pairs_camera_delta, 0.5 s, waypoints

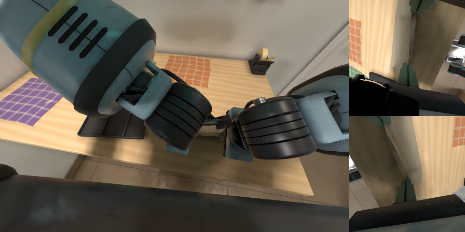R 153 61 376, 8 21 98, 16 -97 19, 2. L 23 47 373, 9 22 97, -17 96 -20, 2. Base. Head 5 55. Camera 430, 0 -57 -82

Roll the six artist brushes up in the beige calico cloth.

R: position x=-1 y=+9 z=+5 rotation rx=+1.2 ry=+0.2 rz=-0.2 grip=-2 | L: position x=-3 y=+18 z=+8 rotation rx=+2.0 ry=+0.0 rz=+0.0 grip=-2
